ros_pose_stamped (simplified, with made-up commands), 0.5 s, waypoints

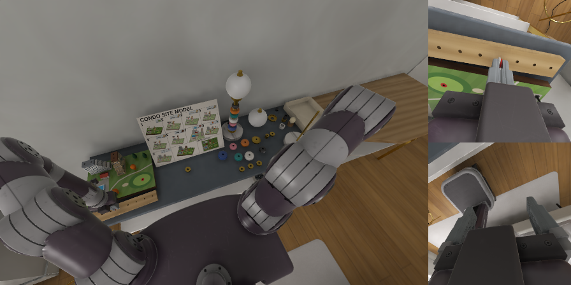R 139 -388 140, 1 -1 -100, -26 -97 1, 94. L 330 351 65, 1 0 -100, -5 100 0, 4. Base. Camera 8 -24 867, 52 -19 -83, -34 -94 0
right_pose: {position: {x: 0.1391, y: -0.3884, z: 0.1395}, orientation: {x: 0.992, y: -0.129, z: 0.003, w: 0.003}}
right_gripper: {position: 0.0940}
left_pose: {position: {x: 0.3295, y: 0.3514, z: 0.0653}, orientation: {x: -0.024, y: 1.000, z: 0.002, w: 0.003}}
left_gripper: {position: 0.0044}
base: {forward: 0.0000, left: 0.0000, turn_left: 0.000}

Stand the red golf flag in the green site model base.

right_pose: {position: {x: 0.1391, y: -0.3886, z: 0.1394}, orientation: {x: 0.992, y: -0.129, z: 0.003, w: 0.003}}
left_pose: {position: {x: 0.3342, y: 0.3464, z: 0.1018}, orientation: {x: 0.069, y: 0.998, z: 0.003, w: 0.004}}
left_gripper: {position: 0.0000}
base: {forward: 0.0000, left: 0.0001, turn_left: 0.000}
